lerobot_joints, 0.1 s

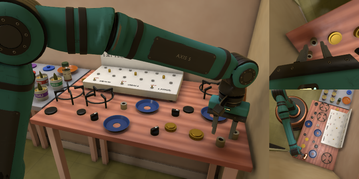R joints 37 15 96 0 69 -47, 644 -440 56, 0 0 -100, -17 98 0, 42. Camera 45 -569 522, 67 56 -48, 63 -77 -2
{"j1.pos": 37.1, "j2.pos": 15.1, "j3.pos": 95.8, "j4.pos": 0.3, "j5.pos": 68.9, "j6.pos": -47.2, "grip.pos": 38}

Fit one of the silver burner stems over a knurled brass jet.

{"j1.pos": 37.1, "j2.pos": 15.1, "j3.pos": 96.3, "j4.pos": 0.2, "j5.pos": 68.0, "j6.pos": -47.3, "grip.pos": 38}
